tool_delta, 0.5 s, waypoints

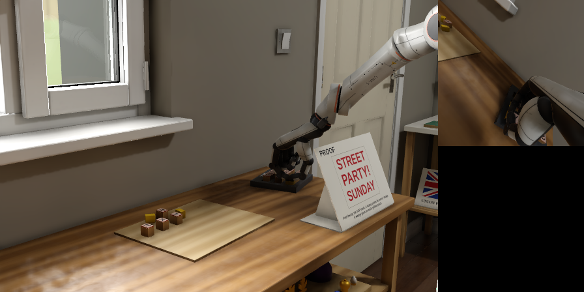R 222 441 1525, 0 100 -1, -89 1 46, 0, tips 24 57 155, 27 74 156, 9 62 103, -14 57 92, -30 56 83. Base. Camera 1218, 0 21 98, 100 -1 0

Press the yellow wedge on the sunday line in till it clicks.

R501498525500500500500t501511494i501489494m500500492r500501492l501502494 B500500500
